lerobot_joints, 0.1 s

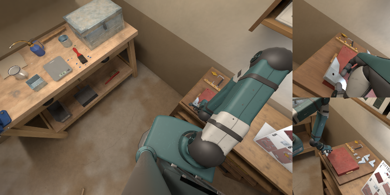R joints 13 60 143 -62 16, 387 -49 58, 8 15 -99, 90 -43 1, 11, tips 17 28 107, 18 63 109, 6 45 63. Torso joints 821. Camera -9 196 907, 33 15 -93, 41 -91 0
{"j1.pos": 12.7, "j2.pos": 60.3, "j3.pos": 143.1, "j4.pos": -61.7, "j5.pos": 15.7, "grip.pos": 11, "thumb_x.pos": 17.2, "thumb_y.pos": 28.2, "thumb_z.pos": 107.2, "index_x.pos": 17.5, "index_y.pos": 63.4, "index_z.pos": 108.6, "middle_x.pos": 6.3, "middle_y.pos": 44.6, "middle_z.pos": 62.6, "t1.pos": 821.3}

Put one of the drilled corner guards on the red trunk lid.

{"j1.pos": 12.8, "j2.pos": 62.4, "j3.pos": 141.8, "j4.pos": -62.7, "j5.pos": 15.7, "grip.pos": 0, "thumb_x.pos": 17.2, "thumb_y.pos": 32.3, "thumb_z.pos": 104.7, "index_x.pos": 18.5, "index_y.pos": 55.8, "index_z.pos": 105.2, "middle_x.pos": 6.3, "middle_y.pos": 44.2, "middle_z.pos": 62.9, "t1.pos": 821.3}
